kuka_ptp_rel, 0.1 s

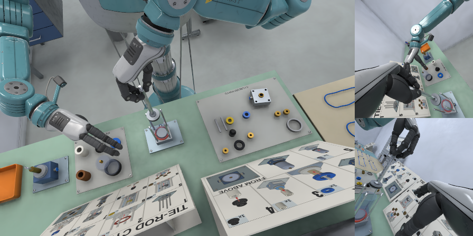R joints 43 18 -46 68 91 -46 -49, 524 -1 203, 4 47 -88, 44 78 44, 96, tips 15 -12 123, 21 106 124, 4 106 125. L joints 43 35 -43 120 51 -83 14, 423 102 301, 0 0 -100, -70 71 0, 2, tips 16 -39 123, 22 -55 124, 4 -57 125. Torso joints 508. Base. Camera 658 256 669, -42 -15 -90, -14 99 -10

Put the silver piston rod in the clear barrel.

L: PTP_REL {A1 -0.53, A2 0.21, A3 -0.10, A4 -0.66, A5 -0.22, A6 0.94, A7 -0.70}
L: GRIP(0.0)
